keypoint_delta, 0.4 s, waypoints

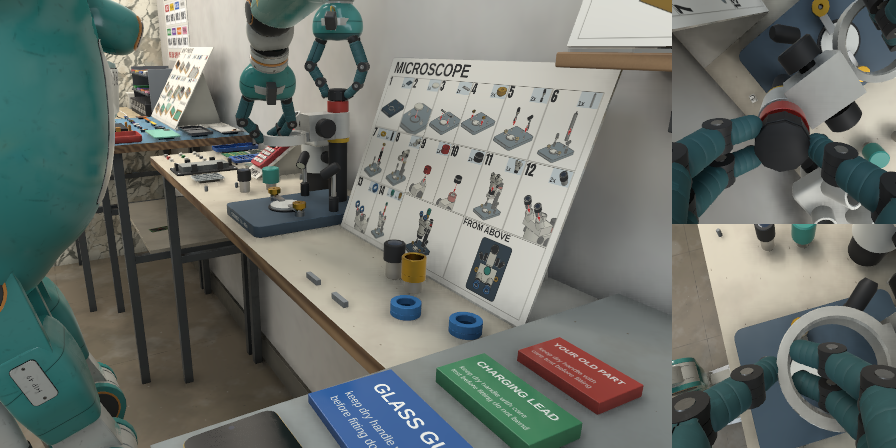R -125 149 955, -14 85 51, 97 0 25, 4, tips 0 -10 145, 12 12 147, -12 12 146. L 3 75 1021, 0 100 0, -98 0 21, 27, tips 0 22 145, 12 -22 146, -12 -22 146. Base. Camera 305, 0 31 95, 100 0 0

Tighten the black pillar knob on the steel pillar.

R500500500503500501495500498t500509496i500491497m500492497 L500499500484500502515500496t500510501i500490500m500490500
